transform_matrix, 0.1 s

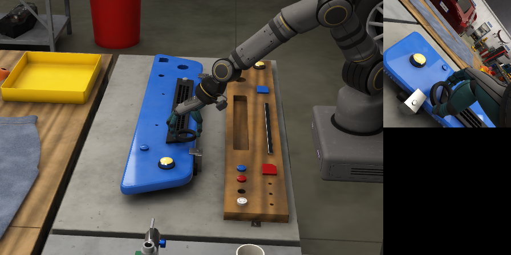R 540 79 71, -1 0 -100, 100 0 -1, 52, tips 12 7 105, 18 71 105, 3 71 105. Base. Camera 453 1587 969, 4 -86 -50, -100 -6 2
matrix: 0.002 1.000 -0.007 0.540 1.000 -0.002 0.003 0.079 0.003 -0.007 -1.000 0.071; gripper: 0.052; thumb: 0.012 0.007 0.105; index: 0.018 0.071 0.105; middle: 0.003 0.071 0.105
base: 0.000 0.000 0.000

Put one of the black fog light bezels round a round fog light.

matrix: 0.003 1.000 0.000 0.570 1.000 -0.003 0.003 0.146 0.003 0.000 -1.000 0.073; gripper: 0.037; thumb: 0.012 0.020 0.104; index: 0.017 0.064 0.105; middle: 0.004 0.066 0.105
